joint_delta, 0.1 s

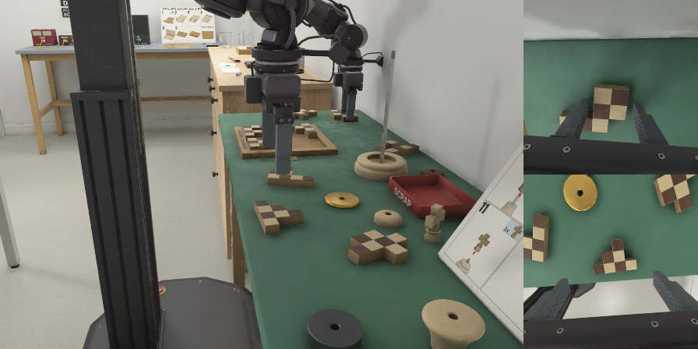R joints -39 -7 33 111 -44 -68 12, 184 -342 112, 0 0 -100, 0 -100 0, 110. L joints 22 10 -14 43 -29 -59 28, 497 234 23, 0 0 -100, -11 -99 0, 57. Torso joints 946. Base. Camera 73 -962 325, 13 92 -37, 99 -14 0

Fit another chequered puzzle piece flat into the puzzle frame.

L500500496501503497501473 B500500500
